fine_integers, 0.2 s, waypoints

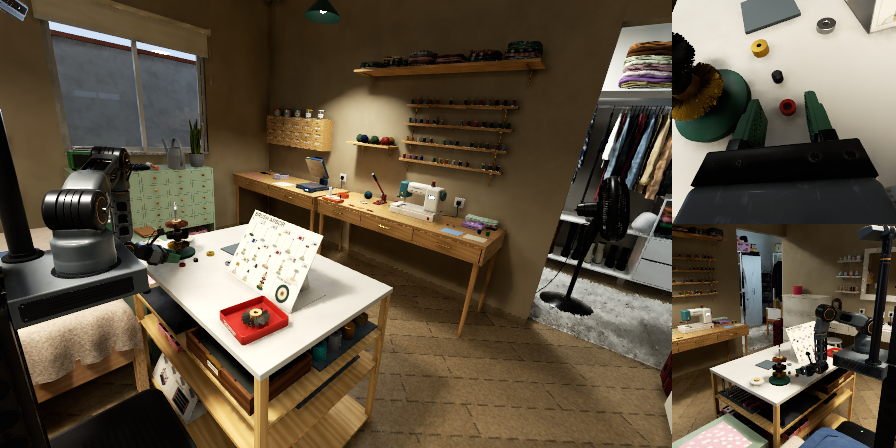R 383 260 835, 91 -6 -41, -7 -100 0, 48. Base. Camera -70 -1037 1428, 72 62 -31, 67 -74 8
38298,25956,83533,26070,-880,16882,4826,0,0,0

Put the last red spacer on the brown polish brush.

41245,25729,80971,26068,-877,16879,4826,1,5,0
